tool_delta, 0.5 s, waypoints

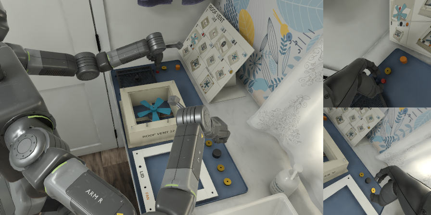R 162 672 475, 0 100 0, 80 0 60, 38, tips 15 20 124, 24 73 125, 6 73 125, -10 41 66, -21 39 60. L -5 773 995, 0 100 0, 8 0 -100, 28, tips 15 -25 124, 23 -68 125, 7 -68 125, -10 -40 66, -21 -39 60. Base. Camera 822, 1 74 68, 100 -2 0

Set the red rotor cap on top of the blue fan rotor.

R500500500500500500501t500501500i500500500m500500500r500500500l499500500 L500500531500500500501t500500500i500500500m500500500r500500500l500500500 B500500500
